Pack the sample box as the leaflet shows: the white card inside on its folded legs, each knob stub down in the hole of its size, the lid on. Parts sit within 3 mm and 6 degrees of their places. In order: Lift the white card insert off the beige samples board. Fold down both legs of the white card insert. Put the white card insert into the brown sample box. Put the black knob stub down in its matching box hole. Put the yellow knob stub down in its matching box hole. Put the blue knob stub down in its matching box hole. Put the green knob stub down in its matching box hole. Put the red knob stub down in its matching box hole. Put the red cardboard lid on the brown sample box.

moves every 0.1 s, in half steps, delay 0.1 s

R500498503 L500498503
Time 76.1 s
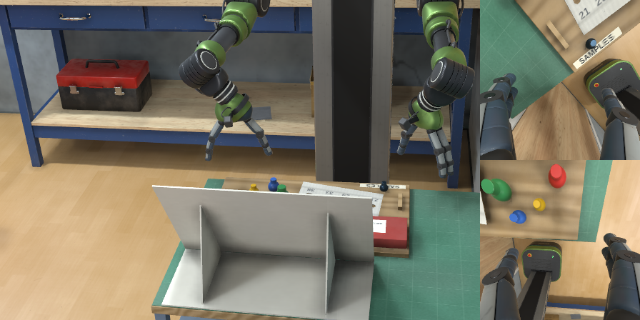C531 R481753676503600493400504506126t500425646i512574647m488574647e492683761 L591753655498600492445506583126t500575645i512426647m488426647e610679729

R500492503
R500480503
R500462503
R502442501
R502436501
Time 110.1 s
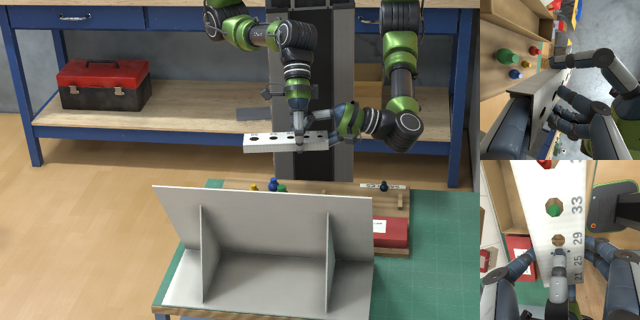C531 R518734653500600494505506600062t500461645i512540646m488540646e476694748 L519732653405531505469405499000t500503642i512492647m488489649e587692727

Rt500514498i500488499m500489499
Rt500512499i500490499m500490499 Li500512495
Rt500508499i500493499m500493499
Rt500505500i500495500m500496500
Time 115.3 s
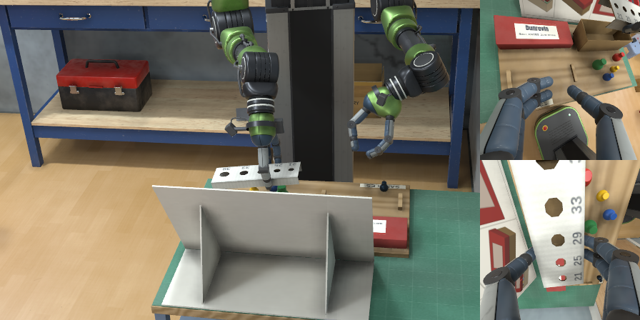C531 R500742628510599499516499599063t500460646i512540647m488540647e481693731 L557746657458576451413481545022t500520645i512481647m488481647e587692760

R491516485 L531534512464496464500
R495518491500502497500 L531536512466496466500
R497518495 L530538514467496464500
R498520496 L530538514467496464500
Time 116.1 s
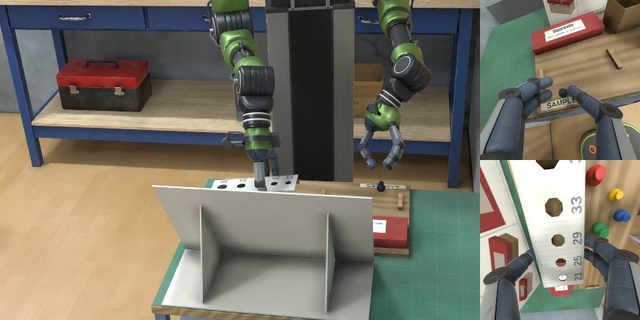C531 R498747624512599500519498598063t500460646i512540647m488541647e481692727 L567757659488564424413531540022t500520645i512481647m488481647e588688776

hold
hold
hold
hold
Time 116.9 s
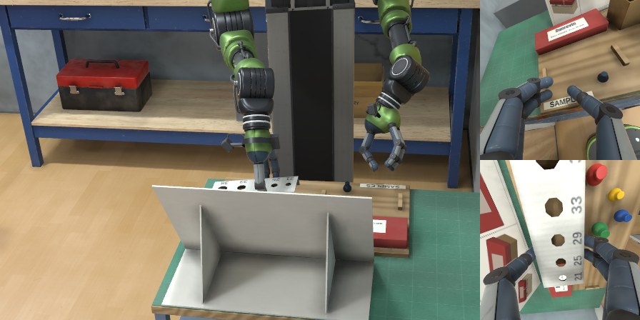C531 R498748624513599501519497598063t500460646i512540647m488541647e481692727 L568758660490562422414534538022t500520645i512481647m488481647e589687777

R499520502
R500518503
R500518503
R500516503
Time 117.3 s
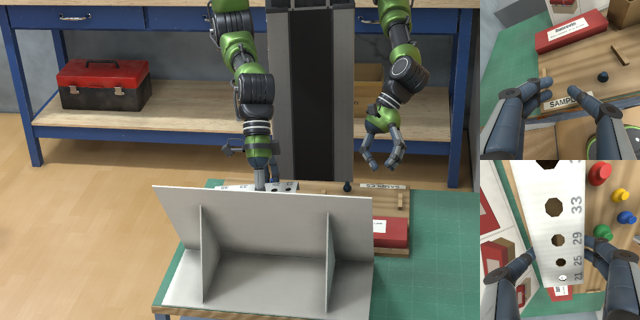C531 R498752624512599501519497598063t500460646i512540647m488541647e481692726 L568758659490562422414534538022t500520645i512481647m488481647e589687777

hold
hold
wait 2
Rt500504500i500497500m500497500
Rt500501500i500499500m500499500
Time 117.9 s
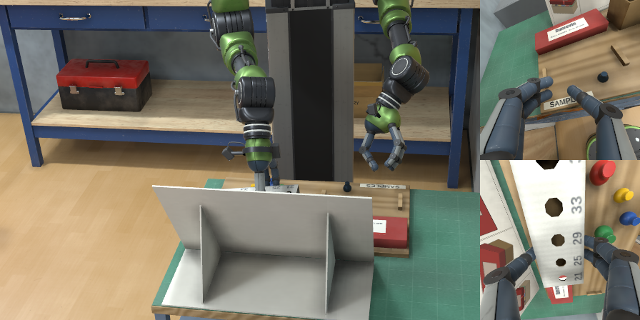C531 R498754624512599501519497598063t500460646i512540647m488541647e481692726 L568758659490562422414534538022t500520645i512481647m488481647e589687777

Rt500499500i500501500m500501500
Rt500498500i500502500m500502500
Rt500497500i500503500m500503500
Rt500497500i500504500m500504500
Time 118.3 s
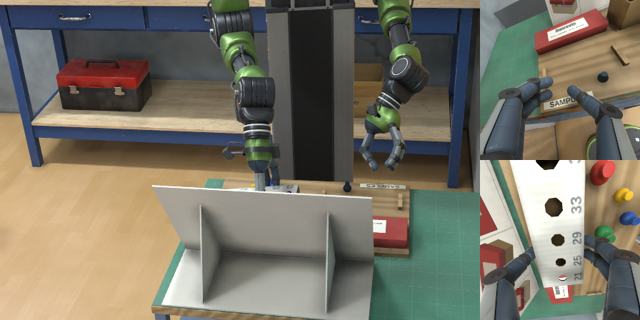C531 R498754624512599501519497598067t500458646i512542647m488542647e481692726 L568758659490562422414534538022t500520645i512481647m488481647e589687777

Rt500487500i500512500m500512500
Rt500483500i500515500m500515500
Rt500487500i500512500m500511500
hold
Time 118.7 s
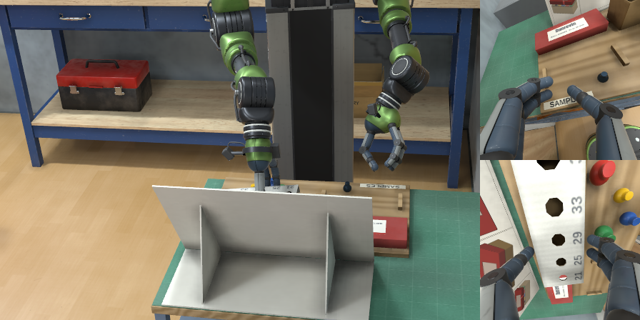C531 R498754624512599501519497598088t500447646i512552647m488552647e481692726 L568758659490562422414534538022t500520645i512481647m488481647e589687777

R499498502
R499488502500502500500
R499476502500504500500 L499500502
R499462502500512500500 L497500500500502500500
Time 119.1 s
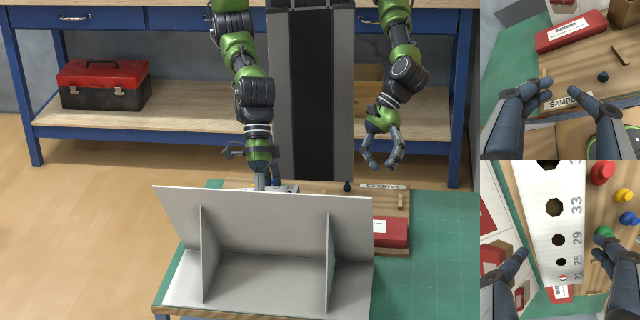C531 R498753624512599501519497598099t500441646i512558647m488557647e481692726 L568758659490562422414534538022t500520645i512481647m488481647e589687777

R499454502502518501500 L494500501500504500500
R498464503502530501500 L493498502
R496478502502538504500 L490498503500506500500
R495492503502544504500 L489498501500508500500
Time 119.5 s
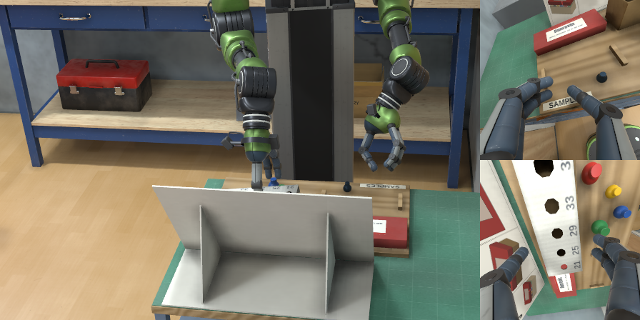C531 R498747624512599500531496595099t500441646i512558647m488557647e481692726 L567758659489562422415534540022t500520645i512481647m488481647e589687777

R493496502502546504500 L486500502500508500500
R493498502503548502500 L483500502500510500500
R493498502503548502500 L480500502500510500500
R493498502502548504500 L482498501500512500500
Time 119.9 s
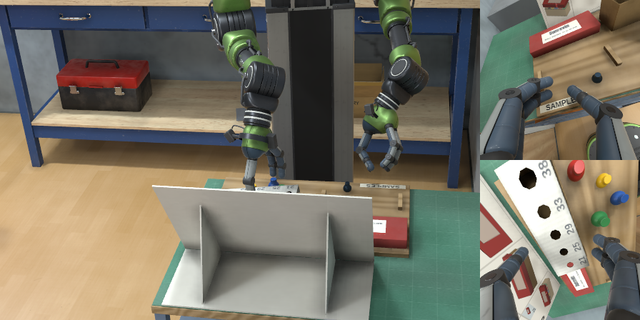C531 R497746625510599499551496586099t500441646i512558647m488557647e482692725 L565758659485562423417534543022t500520645i512481647m488481647e589688776

R493498502502548504500 L480498502500512500500
R493498502502548504500 L480498502500512500500
R495498503503548505500 L479500501500512500500
R495498503505548504500 L479500501500512500500
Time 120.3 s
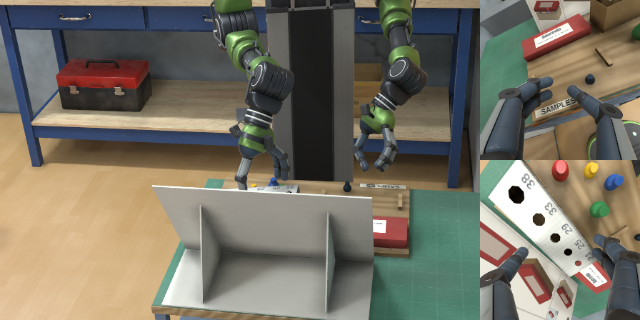C531 R495746625508600498573496568099t500441646i512558647m488557647e484691722 L561758660480562424420534549022t500520645i512481647m488481647e590688775

R493498502505548504500 L479500501500512500500
R493498502503548502500 L480498502500512500500
R493498502502548504500 L480498502499512502500
R495500503502548504500 L482498501499510502500
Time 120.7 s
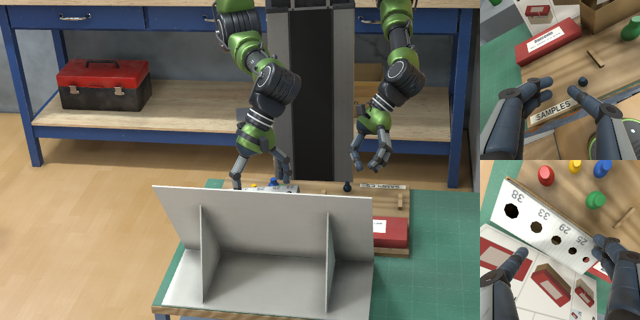C531 R494746625506600498589496546099t500441646i512558647m488557647e485690718 L558758659475562425423534554022t500520645i512481647m488481647e591689773

R493498502502550504500 L483498502500510500500
R493498502503548502500 L486498502498508499500
R493498502505548504500 L488500503498508499500
R493498502505548504500 L489500501500506500500
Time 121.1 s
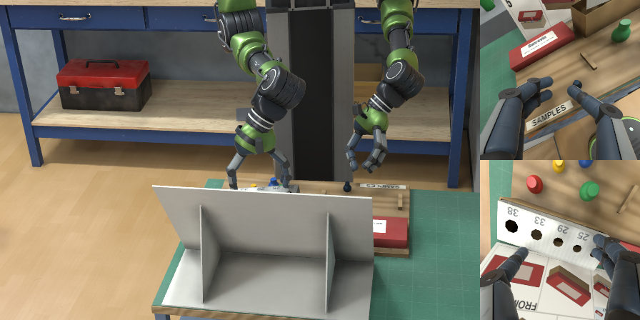C531 R493746625503600498598497519099t500441646i512558647m488557647e487688713 L555758660471562427426535558022t500520645i512481647m488481647e591689772

R493498502503548505500
R493498502502544504500 L493498502500504500500
R493498502502536504500
R495498503502524501500
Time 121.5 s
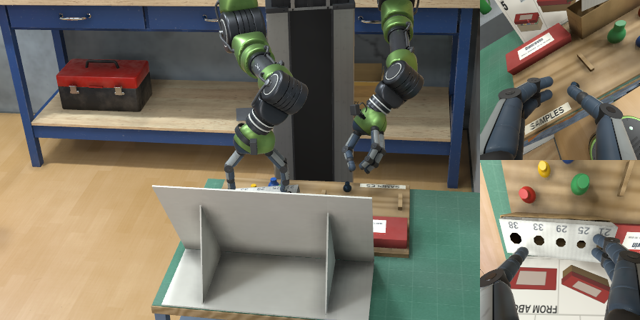C531 R492746625500600499600500493099t500441646i512558647m488557647e488686708 L554758659469561427428535560022t500520645i512481647m488481647e591690771

hold
hold
hold
hold
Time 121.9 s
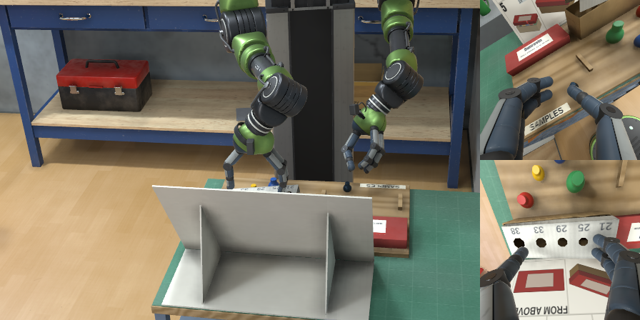C531 R492746625500600500598500482099t500441646i512558647m488557647e488685706 L553758660469561428428535561022t500520645i512481647m488481647e591690771

R502506501 L495500503
R502514504 L488500503
R502522504500502500500 L477500507
R501526506 L469502506
R500534503 L468508505
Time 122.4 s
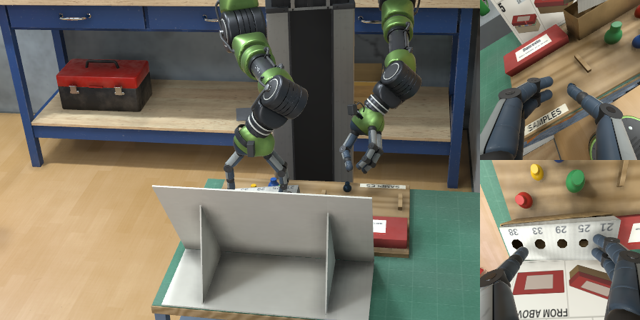C531 R492749625500600500598500482100t500441646i512558647m488558647e488685706 L551758660469561428428535560022t500520645i512481647m488481647e593689771

R500542503 L473516499502500501500
R500548503 L481522495
R499552502 L487526490
R499548502 L491528488
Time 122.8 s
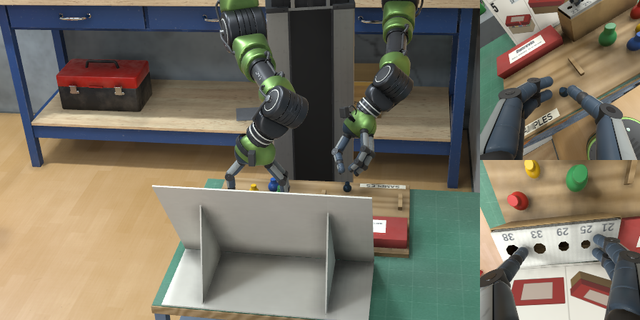C531 R492754625500600500598500481100t500441646i512558647m488558647e488684705 L547760660469562428428534561022t500520645i512481647m488481647e594690769

R499542502t500504500i500497500m500496500 L493528489
R499534502t500509501i500494501m500493501 L495524491
R500526503t500511501i500492501m500491501 L495518493
R500516503t500507500i500495500m500495500 L497512498
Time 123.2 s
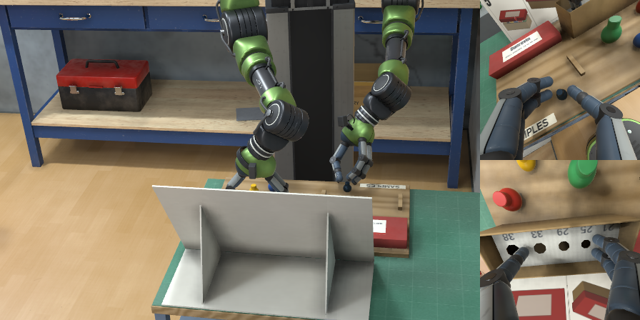C531 R492762625500600500598500481095t500444646i512556647m488556647e489684703 L546765658468562428428534561022t500520645i512481647m488481647e594691765

Rt500500499i500499500m500499500
R498502503t500490499i500506499m500507499
R498496503t500489499m500508499
R499494504t500491499i500507499m500509499
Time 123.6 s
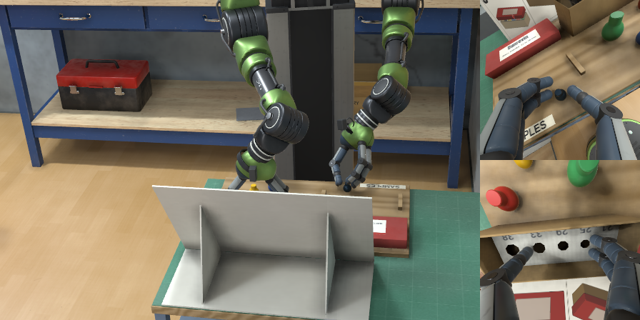C531 R492763625500600500598500481092t500445646i512554647m488554647e489683703 L545766657468562428428534561022t500520645i512481647m488481647e593691764

R500494503500500500500t500498499i500506499m500504499 L500498500
Rt500501500i500501500m500500501
Ri500499500m500498500
hold
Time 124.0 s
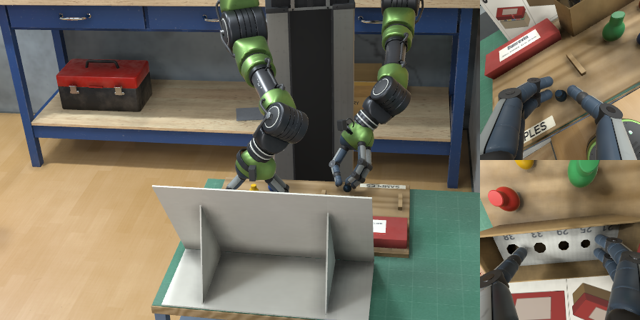C531 R492763625500600500598500481103t500440645i512560646m488560646e489684703 L545766657468562428428534561022t500520645i512481647m488481647e593691764

Ri500498500
R499492502t500509500i500491500m500492500 Lt500496500i500505500m500506500
R499480502t500512500i500487500m500487500
R499462502t500512500i500487500m500487500 Lt500496500i500505500
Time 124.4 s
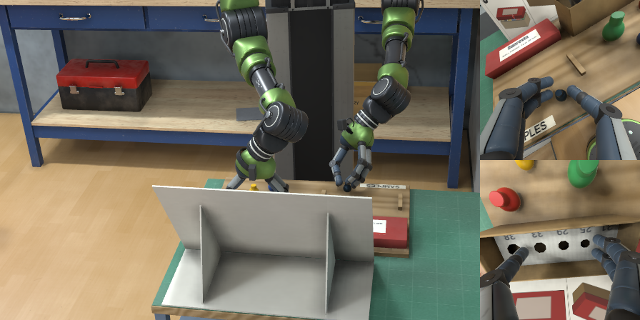C531 R492762625500600500598500481093t500444645i512555646m488555646e489684703 L546766657468562428428534561018t500518645i512483647m488483647e593691764

R500446503t500512500i500487500m500487500 Lt500496501i500505500m500506500
R500434503496504492500t500512500i500487500m500487500 Lt500496500i500505500m500506500
R498432503492508481500t500512500i500487500m500487500 Lt500495500i500505500m500506500
R498436506488512470500t500512500i500488500m500488500 Lt500494500i500505500m500506500
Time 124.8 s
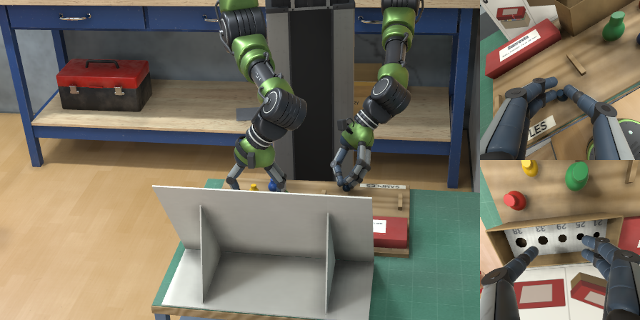C531 R492752625504600498598496480059t500461645i512537646m488537646e487685707 L546766657468562428428534561007t500513646i512489647m488490647e593691764

R498442509484514465500t500512500i500488500m500488500 Lt500499500i500505500m500501499
R506450518483516461500t500512500i500488500m500488500 Lt500501500i500505500
R517458526481516460500i500492500m500493500 Lt500494497i500503498m500508496
R527464534482516458500t500504499i500497500m500497500 L500496503t500489495i500505497m500511496
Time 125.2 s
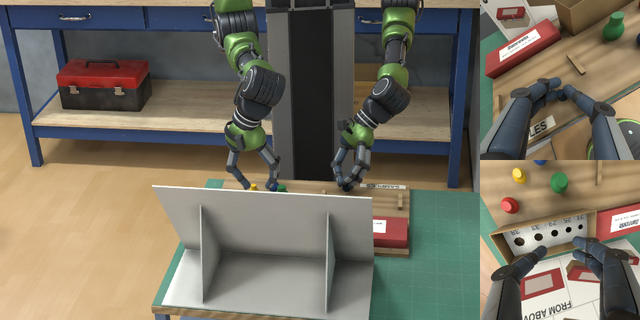C531 R493744627521597489594476474035t500473646i512525646m488525646e484688712 L545766657468562428428534561004t500513646i512494647m488490647e593691764

R535468540481516457500t500503500i500498500m500498500 L500490503t500485493i500507495m500513495
R539470544481518457500t500503500 L500482503499498502500t500487494i500505497m500513495
R540472547481518457500t500507498i500495499m500495499 L500470503498498503500t500490496m500515494
R540472547482518458500t500501500i500499500m500499500 L499458502497498508500
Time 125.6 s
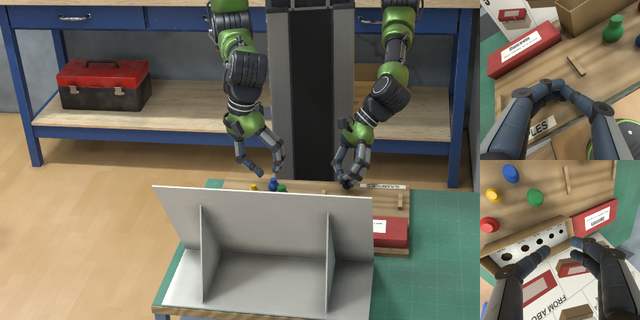C531 R499739633542587475582452469028t500478645i512523646m488522646e481692724 L546765657468561428428534560000t500508644i512499643m488489648e593691764

R540472547482516458500t500505498i500496499m500496499 L499450502496500512500m500516493
R541472548482516458500t500499502i500499501m500499501 L497450500495500519500
R541472548479516458500t500502500i500498500m500498500 L496454499494498523500
R538474543483516461500t500507498i500494499m500494499 L494462501493498528500
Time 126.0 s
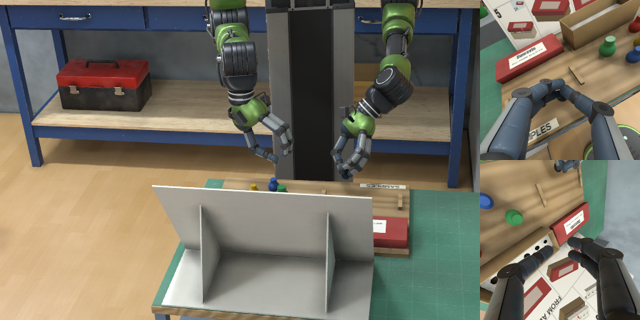C531 R506734639557572462565431468022t500481645i512520646m488520646e479694738 L545757657464558426425530559000t500509644i512499643m488489648e593690767

R533478536486514466500t500498500i500500501m500500501 L494470501492496529500
R523484526504524465500t500497501i500501501m500501501 L494476501491496531500
R515490517536544454500i500503501m500503501 L493480499491496531500
R507496508566564442500 L493482499491498531500
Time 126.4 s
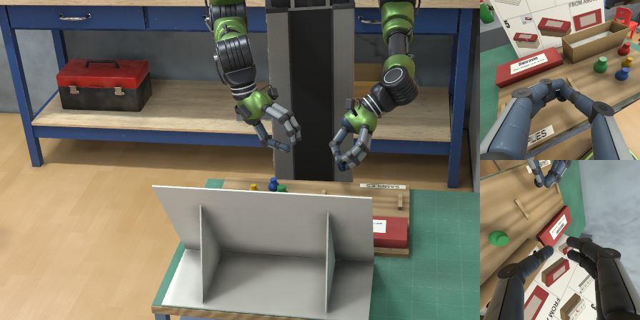C531 R512731645566558452546419465021t500481645i512519647m488518647e478694750 L544752657457548423420519557000t500509644i512499643m488489648e592690769

R502498501585574434500 L493484499491498531500
R499500502593576433500 L491484498491498531500
R499498502594576432500 L491484498491496531500
R498498503594578432500 L492484501491496531500
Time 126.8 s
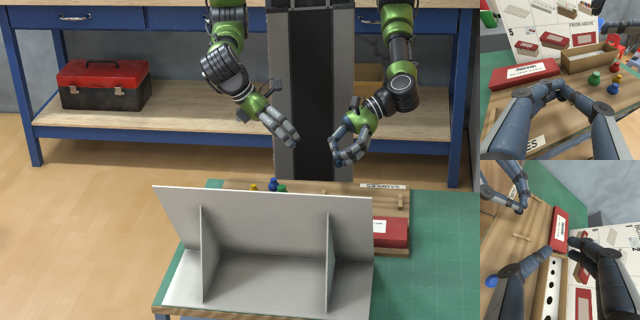C531 R512730645566556450494438422023t500480645i512520647m488520647e478694746 L542749656451536421417507555000t500509644i512499643m488489648e591690769

R499498504594578432500 L493484502491498531500
R499498504594578432500 L493484502491498531500
R500498503593578431500 L492484501491498531500
R500500503593578431500 L491484498491496531500
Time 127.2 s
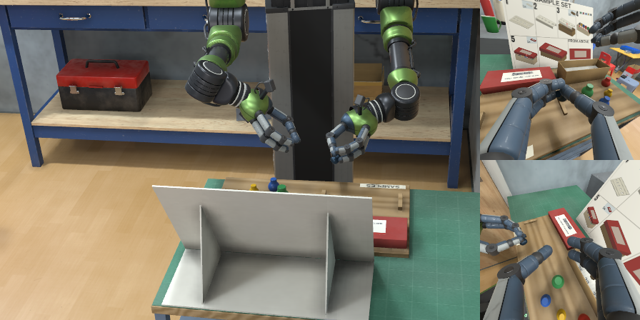C531 R512730645566557451442496418023t500480645i512520647m488520647e478694743 L541746656447523419416495554000t500509644i512499643m488489648e590691767

R500500503593580431500 L491484498491496531500
R500500503593580431500 L492484501491498531500t500492497m500517493
R499498504594580429500 L492484501491498531500
R499498504593580431500 L492484501491498531500
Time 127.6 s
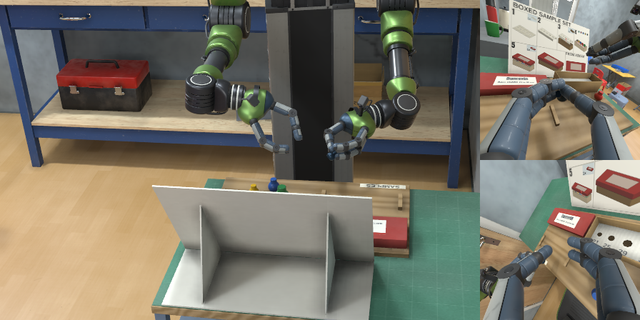C531 R512731645565558451425556465023t500480645i512520647m488520647e479694748 L539743656445510417417483553000t500509644i512499643m488490648e590691764

R501498506593580431500 L492484501492498529500
R502498504580564441500 L492484501492496529500
R504498508557534453500 L490484500491498531500
R505498507536506464500 L490484500491496531500
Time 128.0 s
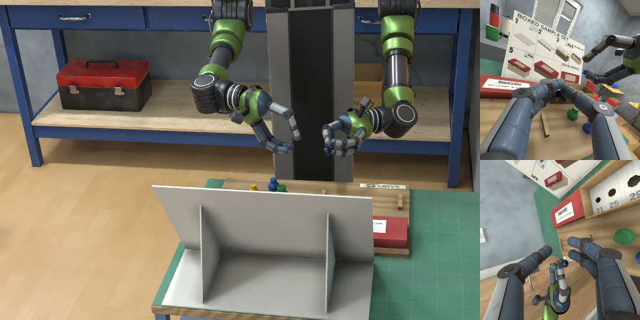C531 R512730645568557454453582531023t500480645i512520647m488520647e481693759 L538740656446495416421470553000t500509645i512499643m488490648e591692758

R508500509525488469500 L490484500491498531500
R509502507520480468500 L490484500494498531500
R510502510520476468500 L491486498494498531500
R510500510520474468500 L490484500491496531500
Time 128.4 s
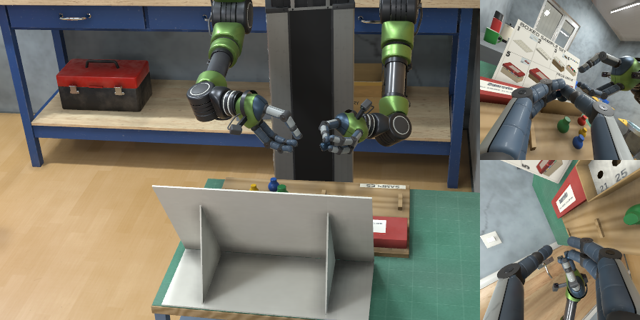C531 R514730647580549465464585539023t500480645i512520647m488520647e480693755 L536738655449484416425460553000t500509645i512499643m488490648e591693754

R510500510520474468500 L490484500491496531500
R511500511522474466500 L490484500491496531500
R511500511522474466500 L490484500491498531500
R511500511522474466500 L490484500491498531500
